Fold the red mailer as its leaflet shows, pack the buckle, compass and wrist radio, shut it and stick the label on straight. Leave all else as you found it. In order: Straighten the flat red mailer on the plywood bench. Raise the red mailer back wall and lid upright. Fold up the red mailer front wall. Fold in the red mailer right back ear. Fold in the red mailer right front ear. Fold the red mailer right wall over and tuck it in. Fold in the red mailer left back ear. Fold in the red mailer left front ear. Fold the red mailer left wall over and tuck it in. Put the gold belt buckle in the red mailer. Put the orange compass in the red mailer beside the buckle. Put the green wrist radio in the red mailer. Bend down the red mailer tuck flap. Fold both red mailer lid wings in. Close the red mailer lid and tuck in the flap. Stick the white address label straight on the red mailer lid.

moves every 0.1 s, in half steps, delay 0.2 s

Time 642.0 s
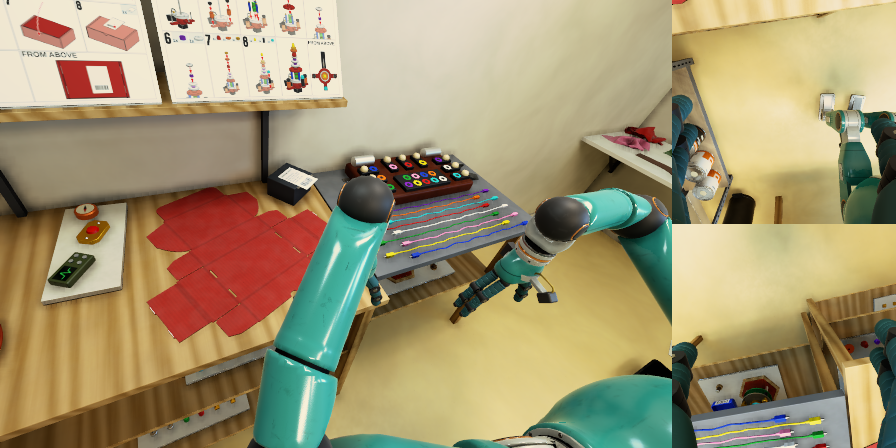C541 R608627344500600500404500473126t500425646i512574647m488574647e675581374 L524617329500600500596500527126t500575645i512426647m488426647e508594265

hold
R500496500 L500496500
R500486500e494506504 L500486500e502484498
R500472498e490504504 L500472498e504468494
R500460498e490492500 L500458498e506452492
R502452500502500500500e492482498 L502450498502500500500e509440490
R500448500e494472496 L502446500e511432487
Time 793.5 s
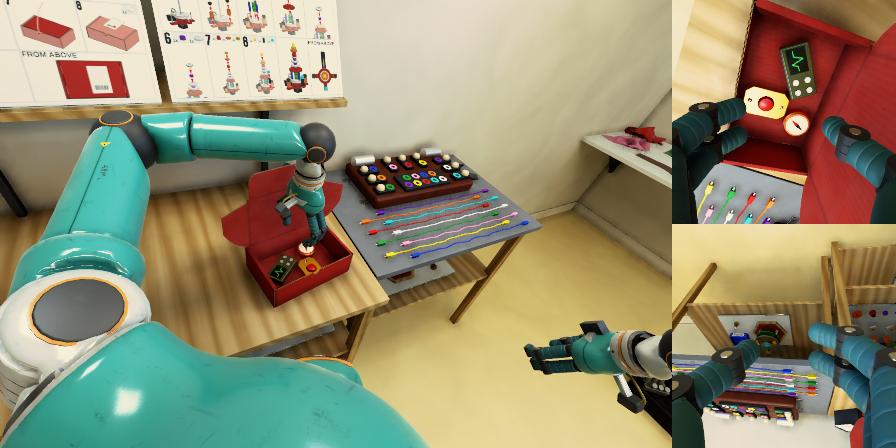C541 R622625319495589546408514464035t500473645i512526647m488526646e642554221 L502624382494599508421490561056t500537645i512465646m488465646e433569362

L508500502500502500500 B500496508
L508498500500504500500 B500496509
L508500504 B501496509
L510502505500504500500 B501495510
L512500503500506500500 B501495511
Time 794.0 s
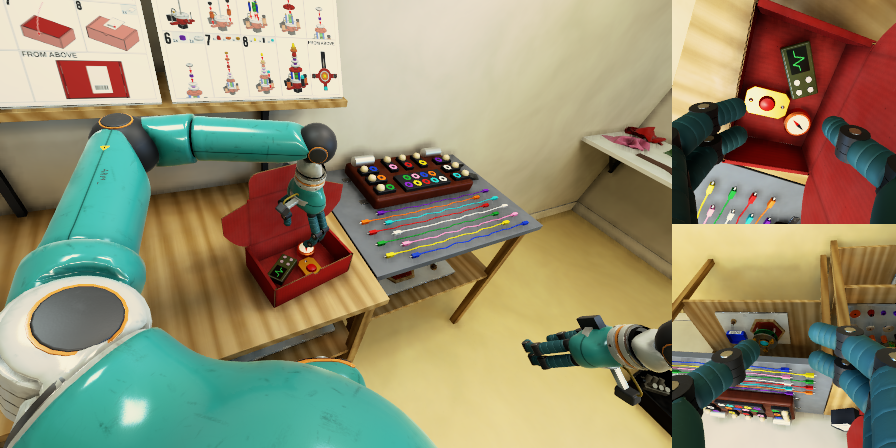C541 R622625321494589546409514461035t500473645i512526647m488526646e644554225 L502624381494599508422490561056t500537645i512465646m488465646e434570360

L512500501500506500500 B500494512
L512500503500504500500 B500494512
L512500503500504500500 B501494513
L514500503500506500500 B501494514
L514500505500506500500 B501493515
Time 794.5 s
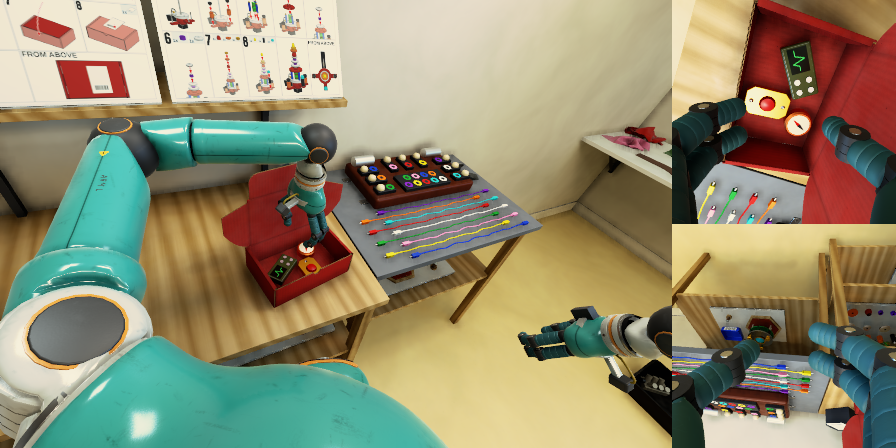C541 R622625325492589546411514457035t500473645i512526647m488526646e648554230 L502624381494599508422490561056t500537645i512465646m488465646e435570357

L514500505500506500500 B501492515
L516500503500506500500 B501492516
L518500503500508500500 B501492517
L516500505500508500500 B501492517
L516500507500508500500 B501492518
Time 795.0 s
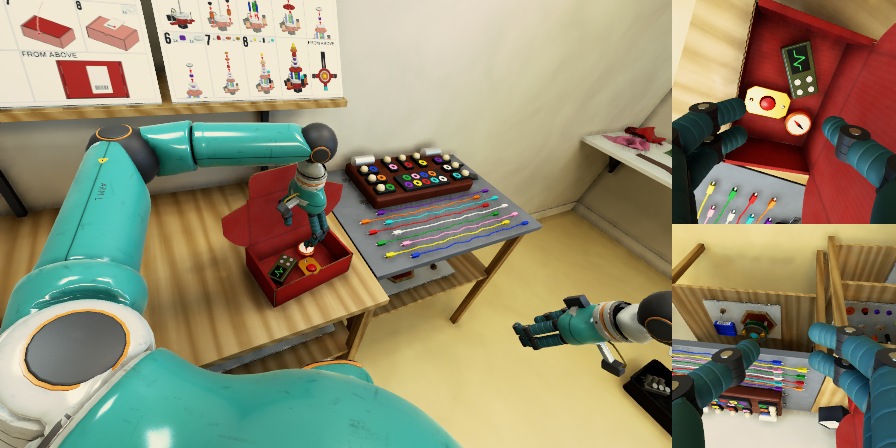C541 R621625331489589545413514452035t500473645i512526647m488526646e653554237 L503624381494599508422490561056t500537645i512465646m488465646e436570353

L518500505500508500500 B501492518
L518500505500506500500 B501491519
L518500505500508500500 B501490520
L520500505500508500500 B501490520
L520500507500508500500 B502490520
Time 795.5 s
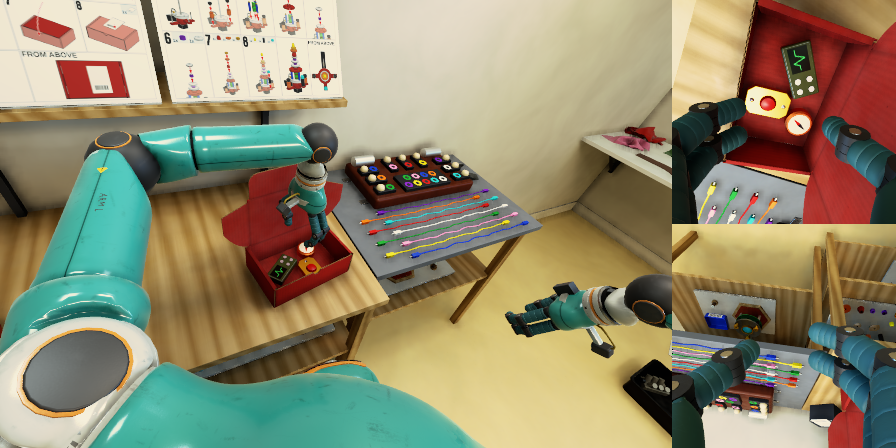C541 R619625337486589544417514446035t500473645i512526647m488526646e658554246 L502624382494599508422490562056t500537645i512465646m488465646e438571349

L520500507500508500500 B502490521
L522500507500510500500 B501490522
L522500505500510500500 B501490522
L522500503502510498500 B501490522
L522500507502508498500 B502489523
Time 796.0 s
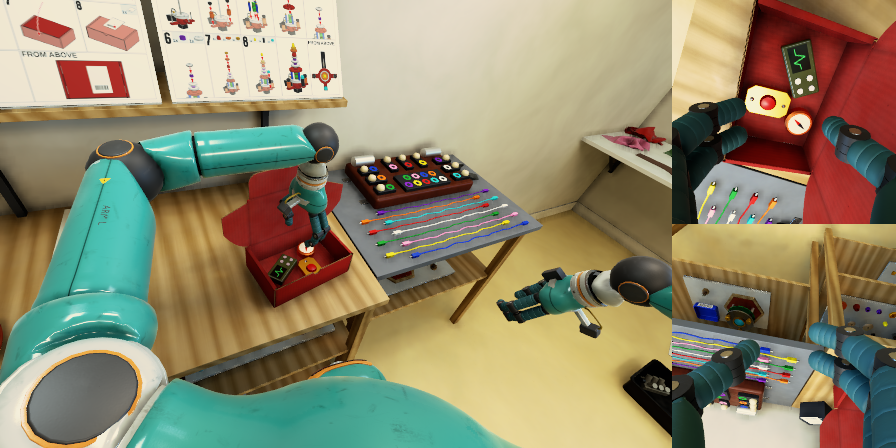C541 R617625345483589543421514440035t500473645i512526647m488526646e663554257 L503624382493599508422490562056t500537645i512465646m488465646e441571344

L522500507500508500500e520494507 B502489523
L524500507500510502500 B501489523
L522500507500510500500 B501489524
L522500505500510500500 B502489524
L522500507500510500500 B502488524
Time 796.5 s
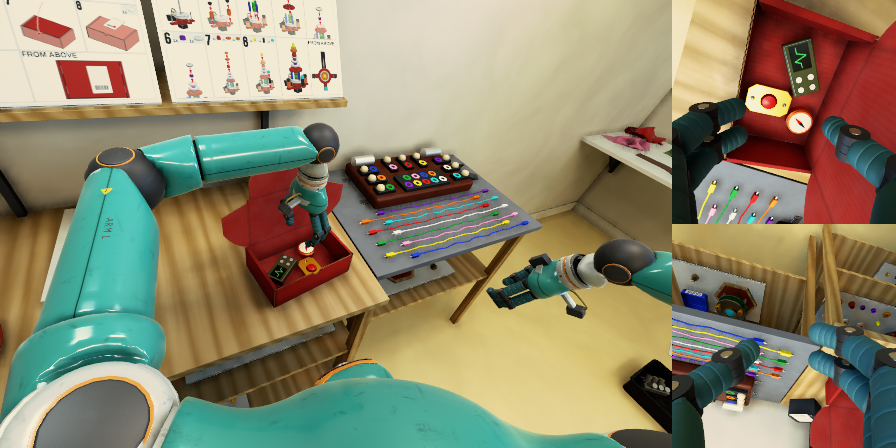C541 R614625353479589541427514433035t500473645i512526647m488526646e667554269 L503624382494599508422490562056t500537645i512465646m488465646e444571338

L524502509500510500500 B501488525
L526500507500510500500 B501488525
L524498505500510500500 B502488525
L522500507500510500500 B502488525
L524502509500510500500 B502488525
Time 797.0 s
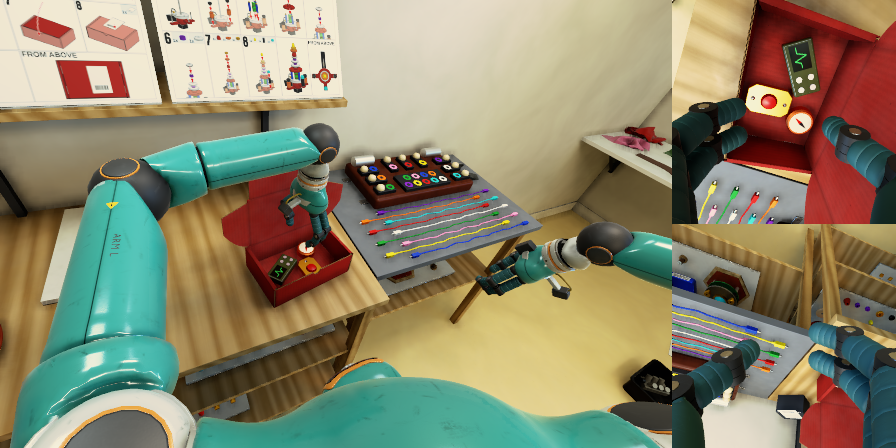C541 R610625361475589539433514427035t500473645i512526647m488526646e671554282 L504624382494599508422490562056t500537645i512465646m488465646e447571333

L526500507500510500500 B501488525
L526498505500510500500 B501488525
L524500505500510500500 B502488526
L524500507500512500500 B502488526
L524502509500510500500 B502488525
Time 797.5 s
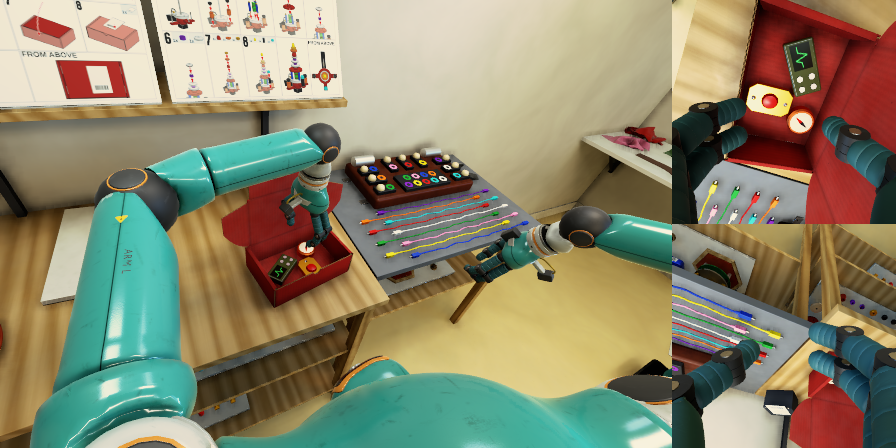C541 R606625369472589537441514421035t500473645i512526647m488526646e673554296 L504624382494599508422490562056t500537645i512465646m488465646e452571328

L524500507500510500500 B502488525
L526500505500510500500 B501488525
L524500507500510500500 B501488525
L524500507500510500500 B502489525
L524498507502510500500 B502489525
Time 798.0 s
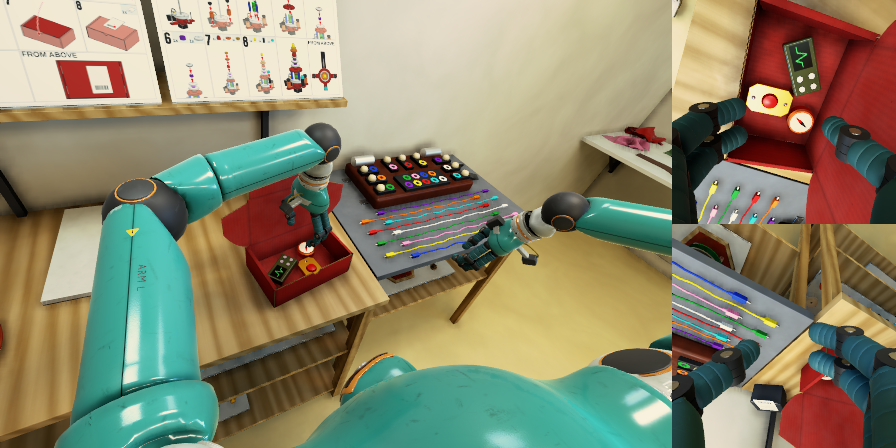C541 R600625377468589534448514415035t500473645i512526647m488526646e674554311 L504624382494600508422490562056t500537645i512465646m488465646e456572324

L524500507500510500500 B501488525
L524500507500510500500 B501488525
L524500507500510500500 B502488524
L522500507500510500500 B502489524
L522502507500510500500 B501489524
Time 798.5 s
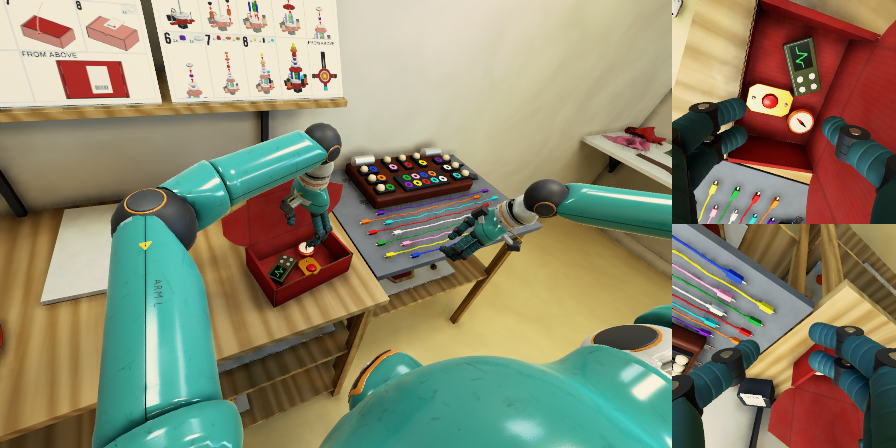C541 R594625383465589531457514411035t500473645i512526647m488526646e674554325 L504624382494599508422490562056t500537645i512465646m488465646e461572320

L522500505500510500500 B501489523
L522498505500510500500 B502489523
L524500507500510500500e516492507 B502489523
L522502507500508500500 B501489522
L520500505500508500500 B501490522
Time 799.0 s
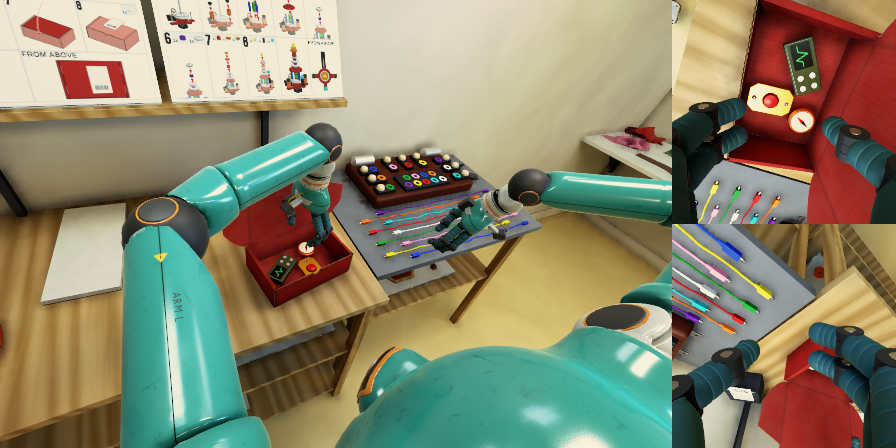C541 R587624389463589528465514407035t500473645i512526647m488526646e672554339 L504624382494599508423490563056t500537645i512465646m488465646e465572317

L522498503500510498500 B501490521
L520500505500508498500 B501490521
L518502507500508500500 B501490521
L520500507500508500500 B502491520
L520500505500508500500 B502491519
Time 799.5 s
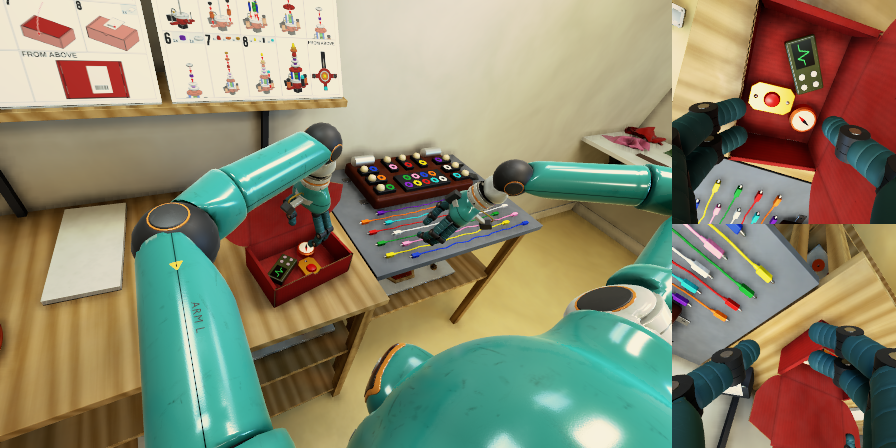C541 R581624394461589524473514405035t500473645i512526647m488526646e670553351 L505624382494600508423491563056t500537645i512465646m488465646e469571314

L518500503500508500500 B501491519
L516500503500508500500 B501491518
L518498505500508500500 B501492518
L516500505500506500500 B501492517
L514502503500506500500 B501492516
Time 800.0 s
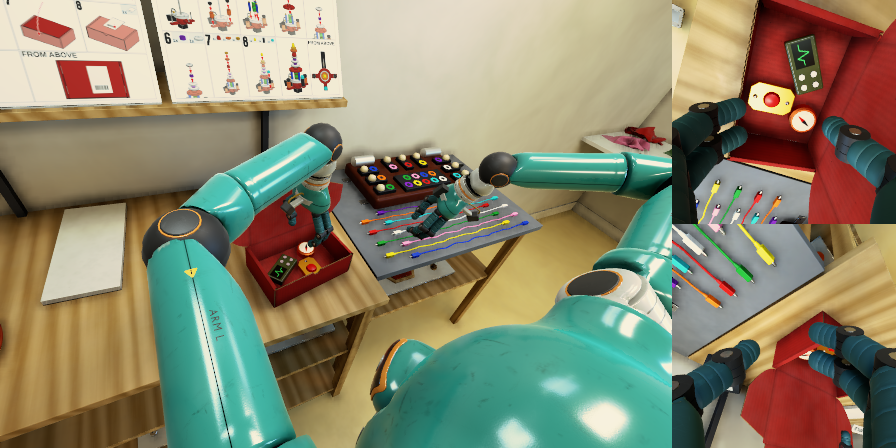C541 R575625398459589521480514403035t500473645i512526647m488526646e667554361 L505624382494600508423491563056t500537645i512465646m488465646e473571312

L516500503500506500500 B501492516
L516500505500506500500 B501493515
L514500505500506500500 B501493514
L512500503500506500500 B501494514
L512500503500506500500 B500494514
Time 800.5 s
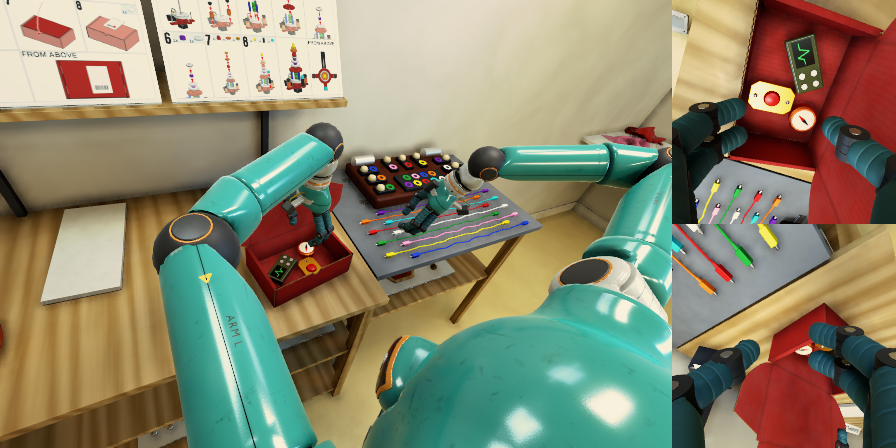C541 R570625401458589519486514402035t500473645i512526647m488526646e664554370 L505624382494600508423491563056t500537645i512465646m488465646e476571311

L512500503500504500500 B500494512
L512500501500504500500 B501494511
L510500502500504500500 B501495511
L508500504500504500500 B501495510
L508500504500504500500 B500496509
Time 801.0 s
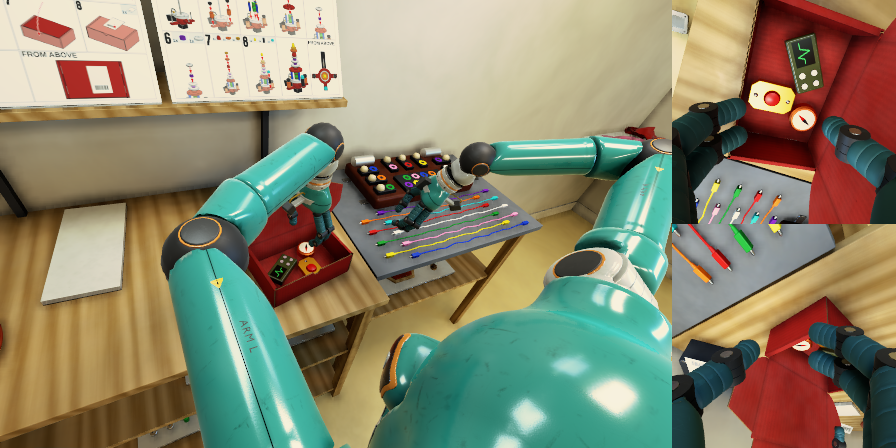C541 R565624403457589517490514401035t500473645i512526647m488526646e661554377 L505624382494600508423491563056t500537645i512465646m488465646e478571310

L510500502500504500500 B500496508
L508500502502504500500 B500496508
L506500502 B501497507
L504500502500502500500 B501498506
L504500500 B500498505
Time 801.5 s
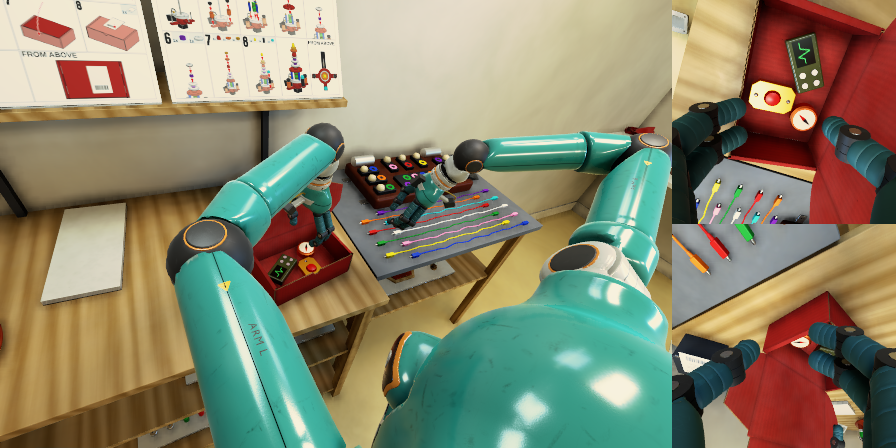C541 R562624405456589515494514401035t500473645i512526647m488526646e659553381 L505624382494599508423490563056t500537645i512465646m488465646e480571309

L504498500500502500500 B500498505
B500498504
L502500502
B500499501
hold
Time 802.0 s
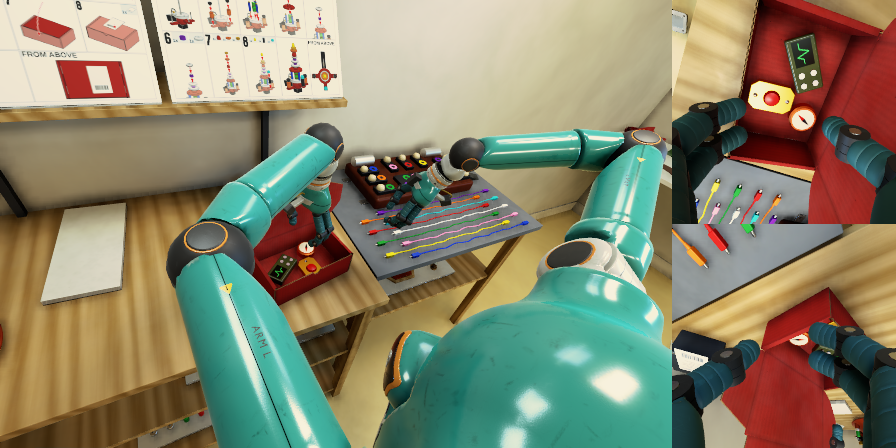C541 R560624405456589514496514401035t500473645i512526647m488526646e657553384 L505624382494599508423490563056t500537645i512465646m488465646e480571308

hold
hold
R463478526498496500500 L488454503508508508500t500492500i500505500m500505500
R428458550498494498500 L478410505517518515500t500490500
R413448558498492498500 L474390507519522519500t500495500
R419454554498492498500 L474396507517520519500t500495500i500504500m500505500
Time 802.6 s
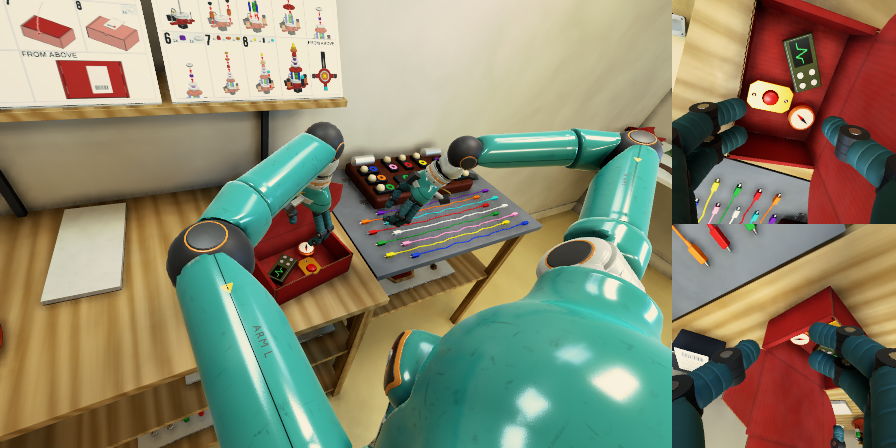C541 R558623408456589513497514401035t500473645i512526647m488526646e656557386 L504620382492599511424487564054t500536645i512465646m488465646e480569308

R450470533 L473394511517520521500i500504500
R483490511500498500500 L469402518515518519500i500504500m500504500
L456432542511512513500t500495499i500503500m500503500e518460501
L443468569506506508500t500499500
L446502573t500501500
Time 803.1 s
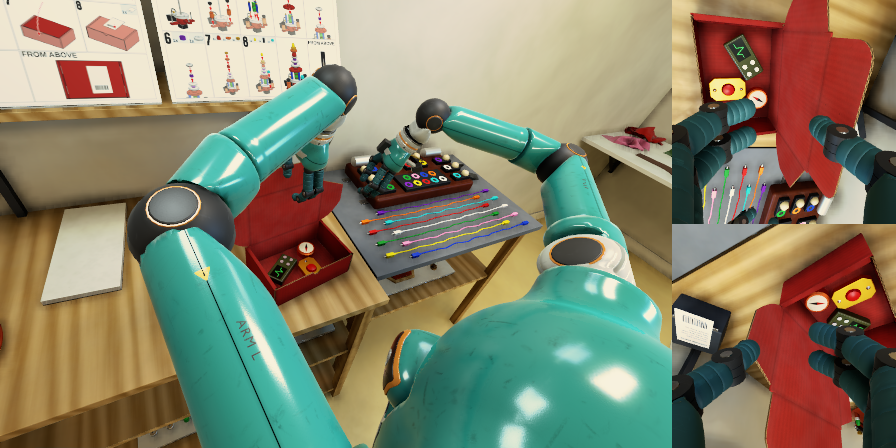C541 R541613418456589510503512401035t500473645i512526647m488526646e640571398 L496592386478593530442463573038t500527645i512472646m488472646e477554303

L457524560
L476520535
hold
hold
L500504500
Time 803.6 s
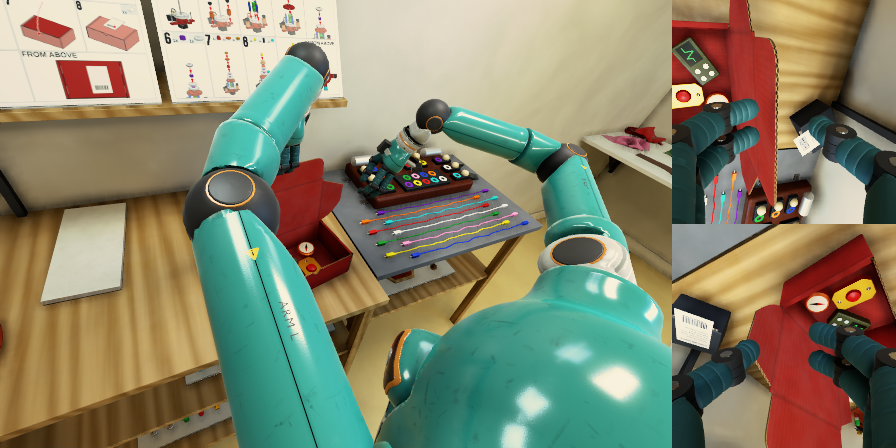C541 R541614418456589510503512401035t500473645i512526647m488526646e640571397 L484590401476592532445460574036t500527645i512474646m488474646e487554310

hold
hold
R500498502
R498498502 L502500500
R498500502
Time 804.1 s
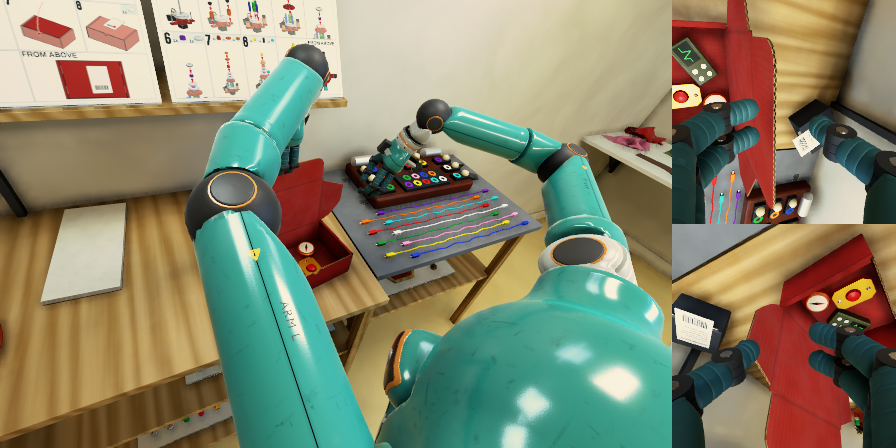C541 R541614418456589510503512401035t500473645i512526647m488526646e640571397 L484591401476591533445459573036t500527645i512474646m488474646e487554310

hold
hold
hold
L500512500t500495500i500504500m500504500
L500522500
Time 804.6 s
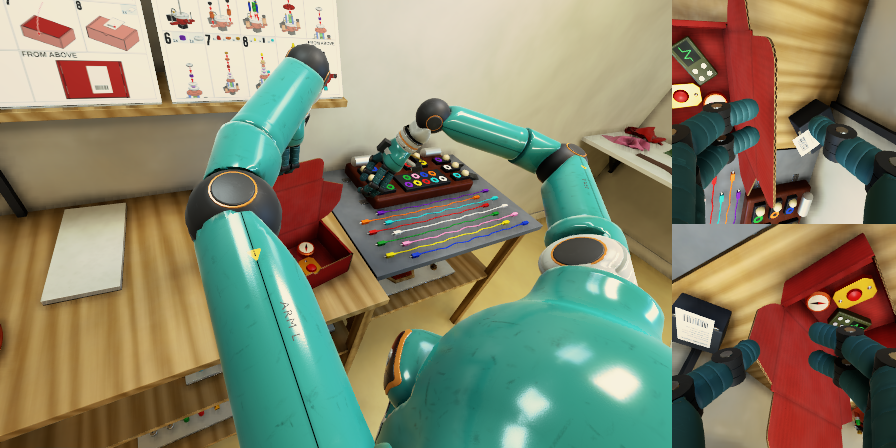C541 R541613419456589510503512401035t500473645i512526647m488526646e640571398 L484591401476591533445459573036t500527645i512474646m488474646e487554310

L500528498i500504500m500504500
L500524498t500495500i500504500m500504500
L500524498i500504500m500504500
L500526498t500496500i500504500m500504500
L500526500t500496500i500504500m500504500
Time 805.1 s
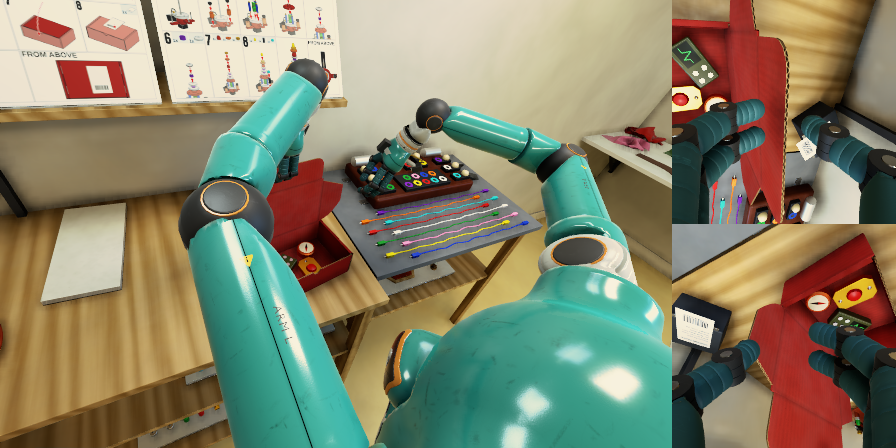C541 R541613419456589510503512401035t500473645i512526647m488526646e640571398 L484596401476591533445459573025t500521645i512479646m488479646e485557310

L500524500t500496500i500504500m500504500
L502514498498502502500t500496500i500504500m500504500
L500504498t500495500i500504500m500504500
L500500500500500500500i500504500m500504500
L502502498502500500500t500495500i500504500m500504500
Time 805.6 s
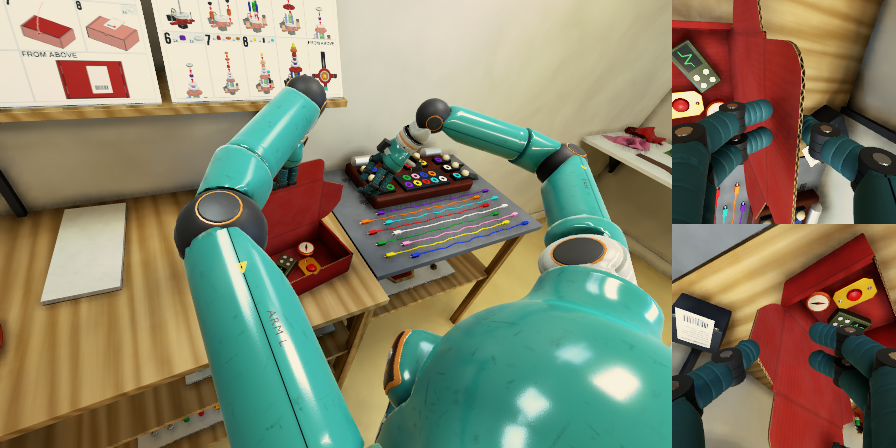C541 R541613419456589510503512401035t500473645i512526647m488526646e640571398 L484602400475591532446459574014t500515645i512484646m488485646e484560309

L511504485508500506500t500495500i500504500m500504500
L521508471514500509500t500495500i500504500m500504500
L526514463517500511500t500497500i500504500m500504500e452498466
L526516463521500515500t500501499i500501500m500504500
L524518467529500521500t500494497i500502499m500502499
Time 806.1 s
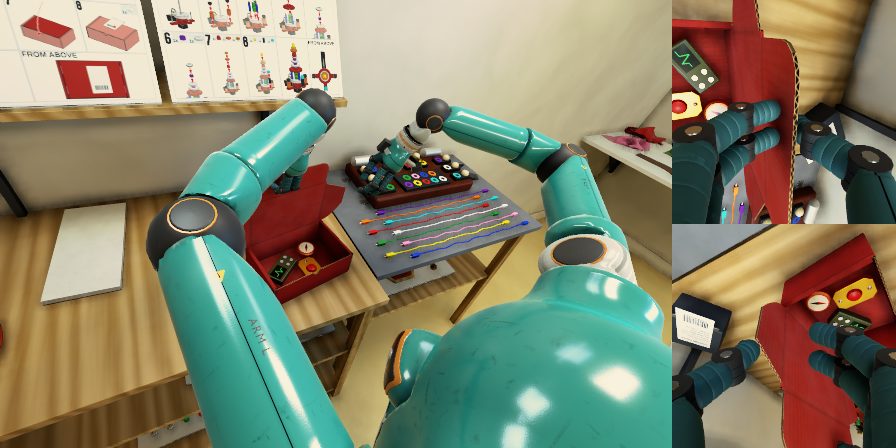C541 R541613419456589510503512401035t500473645i512526647m488526646e640571398 L487603396471587539448451571003t500510646i512490646m488490646e479561306

L522524469537500526500t500484492i500508496m500508496
L523528473542500530500t500476487i500515493m500513493
L521534475542500530500t500475486i500516493m500515493
L517544479542502530500
L513552485542502530500i500514494m500513494
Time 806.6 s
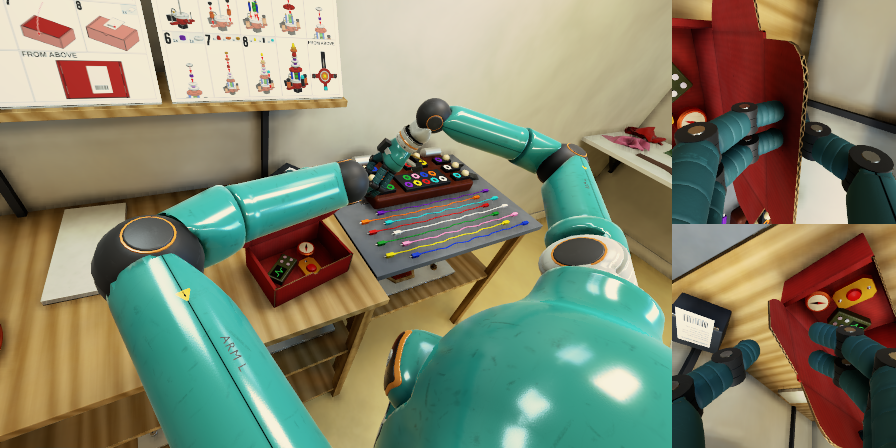C541 R541613418456589510503512401035t500473645i512526647m488526646e640571398 L493607388452562563464421550000t500509645i512493645m488493645e470562299

L510558492539500528500i500512495m500511495
L506558498535500524500
L502544504525500519500
L498524508513500511500t500478488i500514493m500514493
L493494512492500496500
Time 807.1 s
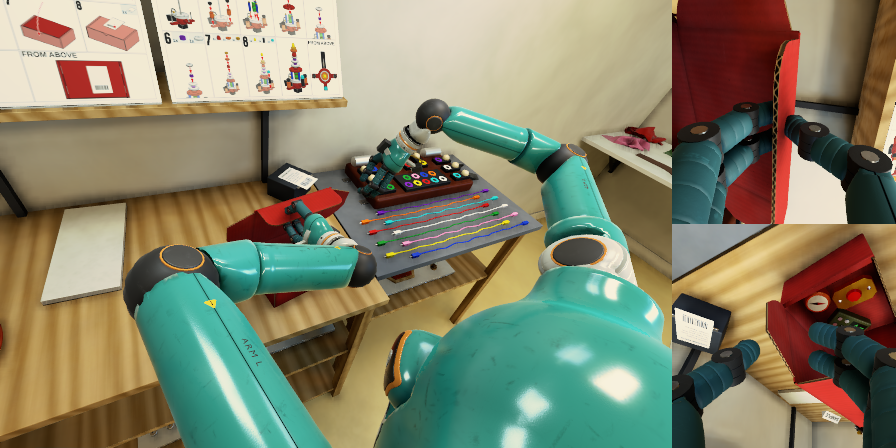C541 R541614419456589510503512401035t500473645i512526647m488526646e639571398 L495618385442522578487402517000t500507644i512493646m488493646e472575302

L489468517475500483500
L489452519467500480500i500516491
L491450514469500480500
L495466510481500487500
L498486504
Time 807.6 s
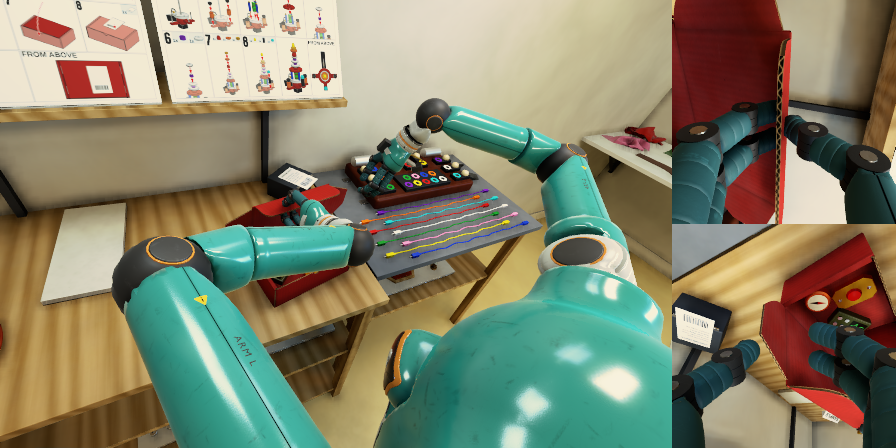C541 R541613419456589510503512401035t500473645i512526647m488526646e640571398 L493612388444538574478407531000t500507644i512492646m488493646e470571301

hold
L500498500500500500500
hold
hold
hold
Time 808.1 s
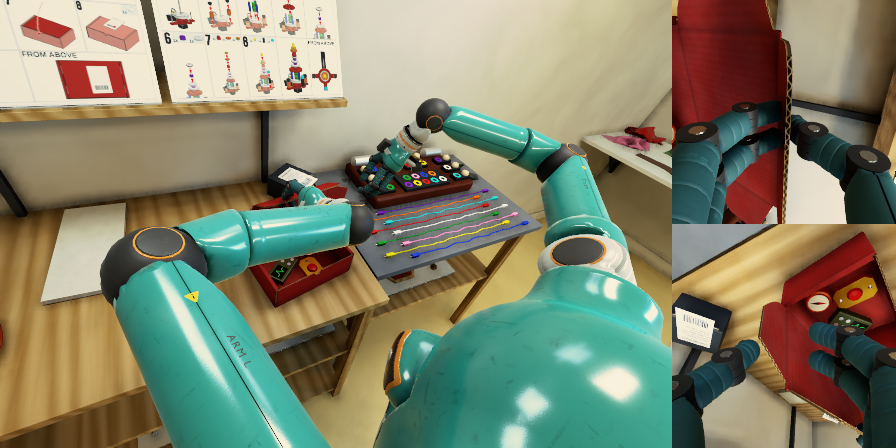C541 R541613419456589510503512401035t500473645i512526647m488526646e640571398 L493609389446544572474410536000t500507645i512492645m488493645e470567300

hold
hold
L500498500
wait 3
L500500498t500489495i500508497m500508497
Lt500499500i500501500m500501500
Lt500501500i500499500m500498500
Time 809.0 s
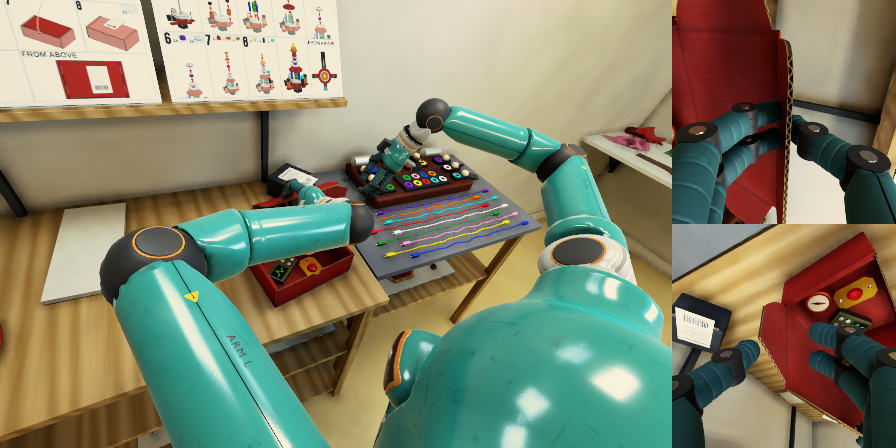C541 R541613419456589510503512401035t500473645i512526647m488526646e640571398 L493609389446544572474410536000t500507645i512492645m488493645e470567300

Lt500502500i500497500m500497500
L502500500t500503499i500496500m500496500
Lt500509499i500491500m500492500
Lt500519499i500484500m500485500
Lt500515500i500487501m500487501
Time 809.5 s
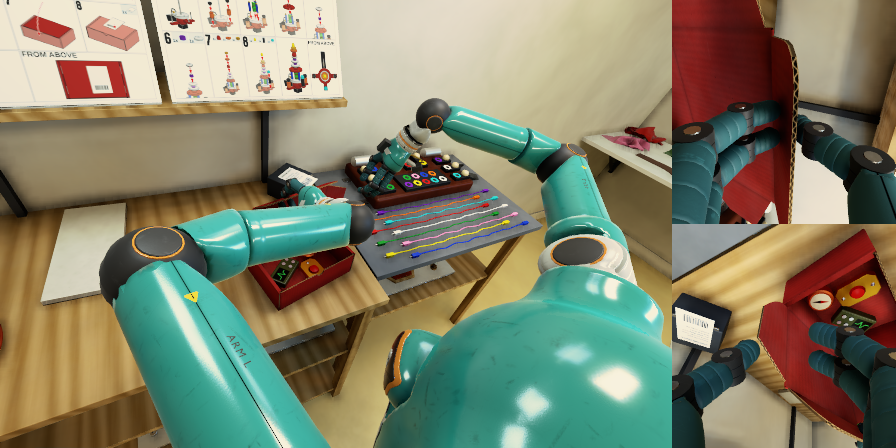C541 R541613419456589510503512401035t500473645i512526647m488526646e640571398 L493609389446544572474410536005t500511645i512489646m488489646e470567300

Lm500490501
Lt500502501
hold
L500500498
hold
hold
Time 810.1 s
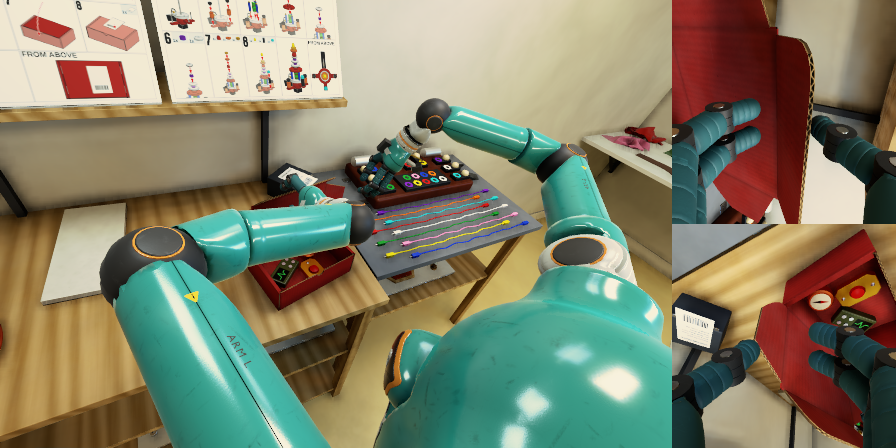C541 R541613419456589510503512401035t500473645i512526647m488526646e640571398 L493609389446544572474410536036t500527646i512475647m488475647e470567300

L507490490
L519476473
L516470457498500494500
L495472446495498482500
L463482440490496464500e440480431
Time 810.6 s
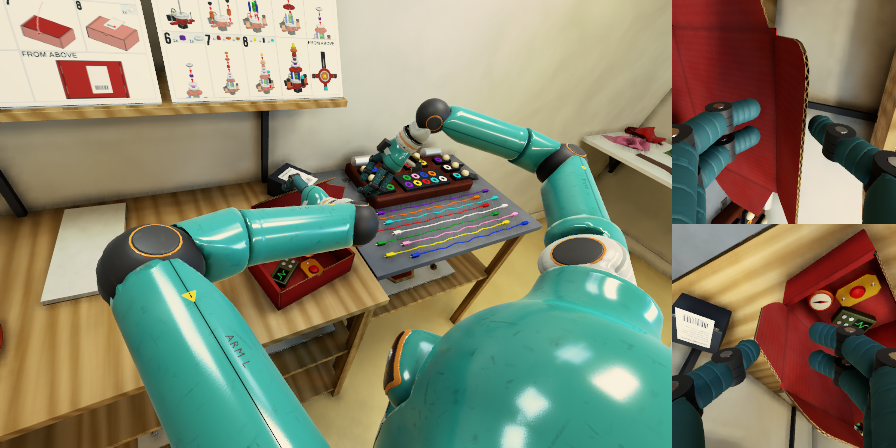C541 R541613419456589510503512401035t500473645i512526647m488526646e640571398 L495607386446544572474410536035t500527646i512475647m488474647e469565299

L427496436483494449500
R490504506504492502500 L409506436479492441500
R477510517512478505500 L409512442479492439500
R467516526518468507500 L424520458479492439500
R463518530520466509500e482518507 L441530477479490439500
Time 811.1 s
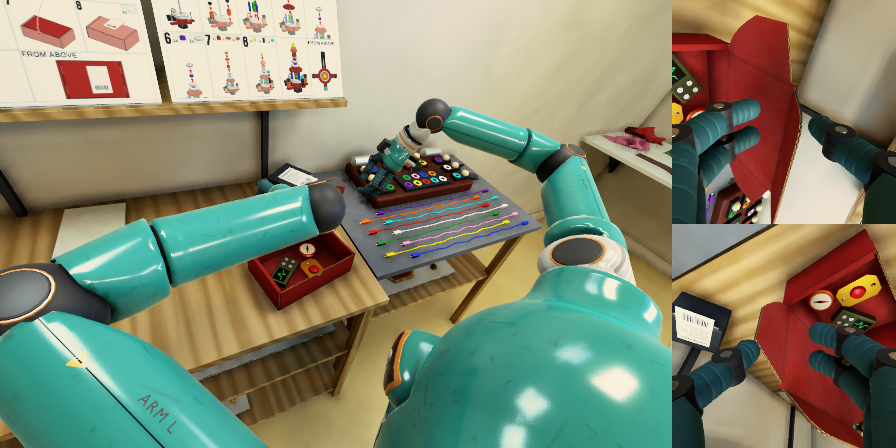C541 R541614419455589510505513401035t500473645i512526647m488526646e639571398 L483604369464568564443429542036t500527646i512475647m488474647e454562278

R471514525516472507500 L454538502481498447500
R487506513 L459542528488512461500
R498502502502498502500 L462538550497526480500
L467528562506534502500
L477516551509530512500
